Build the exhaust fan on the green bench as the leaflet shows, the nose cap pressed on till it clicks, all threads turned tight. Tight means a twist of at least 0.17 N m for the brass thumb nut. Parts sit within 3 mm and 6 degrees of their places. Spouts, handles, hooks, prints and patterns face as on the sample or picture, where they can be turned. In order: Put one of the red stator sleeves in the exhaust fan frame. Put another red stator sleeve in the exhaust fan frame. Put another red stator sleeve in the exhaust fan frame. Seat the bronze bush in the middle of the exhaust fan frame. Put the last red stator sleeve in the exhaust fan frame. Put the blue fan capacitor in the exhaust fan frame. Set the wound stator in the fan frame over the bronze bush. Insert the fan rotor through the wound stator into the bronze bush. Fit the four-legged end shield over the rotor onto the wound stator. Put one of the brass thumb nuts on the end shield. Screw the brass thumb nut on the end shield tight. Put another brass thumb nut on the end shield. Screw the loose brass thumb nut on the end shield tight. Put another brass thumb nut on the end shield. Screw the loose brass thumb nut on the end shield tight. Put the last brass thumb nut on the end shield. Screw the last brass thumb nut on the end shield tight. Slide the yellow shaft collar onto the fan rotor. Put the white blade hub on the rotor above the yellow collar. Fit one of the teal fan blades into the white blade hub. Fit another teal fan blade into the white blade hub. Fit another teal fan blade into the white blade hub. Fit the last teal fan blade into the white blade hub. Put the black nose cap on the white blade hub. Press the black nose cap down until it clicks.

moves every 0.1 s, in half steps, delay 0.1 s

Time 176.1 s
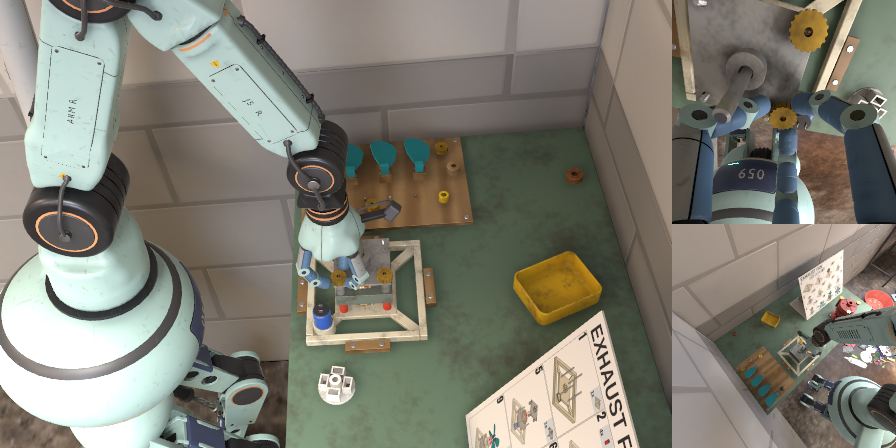C550 R476730422500600500472500404031t500476646i520509646m480514646e429594426

Rt500499501i502503501
R500498500i500501501m499499501
R500480500
R500456500
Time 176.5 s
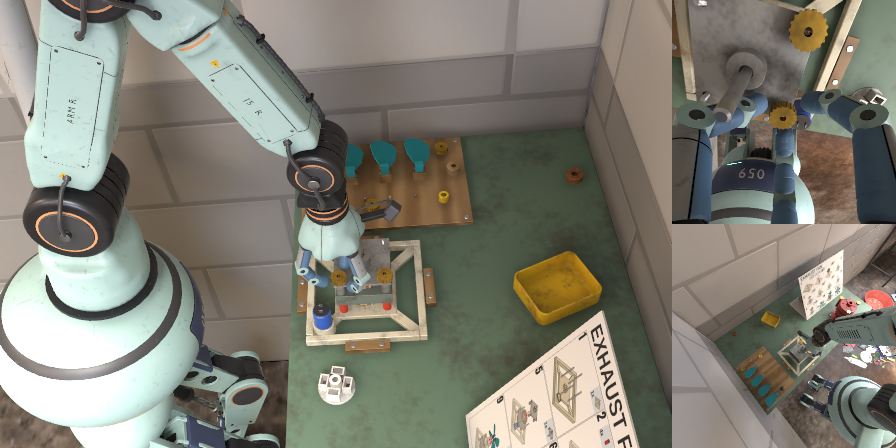C550 R476728422500600500472500404034t500475647i522512647m478513647e427593426

R500428500
R500408504500496500500
R506418532500478500500
R514440563500458500500
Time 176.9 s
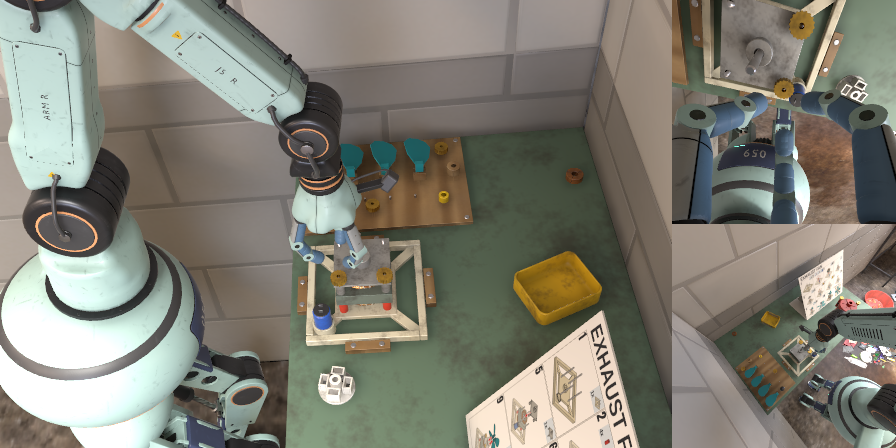C550 R477711425501600500479500402034t500475647i522512647m478513647e413589427

R520468580501444502500
R522490584501438502500
R520512578500436500500
R516526573500434500500
